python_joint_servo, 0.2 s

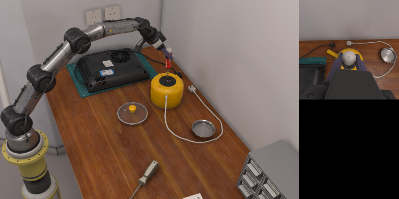R joints -14 43 7 53 -12 42 27, 702 137 1031, 61 0 -79, -9 -99 -7, 33. Camera 56 -957 1934, 33 65 -69, 90 -42 3
arm.servo_j([-0.241, 0.742, 0.120, 0.925, -0.216, 0.726, 0.468])
arm.gripper.move(0.033)

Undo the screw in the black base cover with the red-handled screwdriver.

arm.servo_j([-0.175, 0.744, 0.114, 0.932, 0.082, 0.715, -0.051])
arm.gripper.move(0.000)
